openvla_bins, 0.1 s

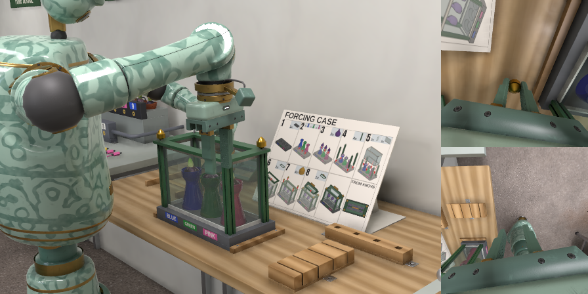R -4 32 1041, 5 97 24, -63 22 -75, 36. L 19 134 1766, 5 97 25, -78 19 -60, 24. Base. Camera 600, -5 -97 -24

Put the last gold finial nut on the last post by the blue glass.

128 128 128 128 128 128 82 127 117 125 128 128 128 47 128 128 128
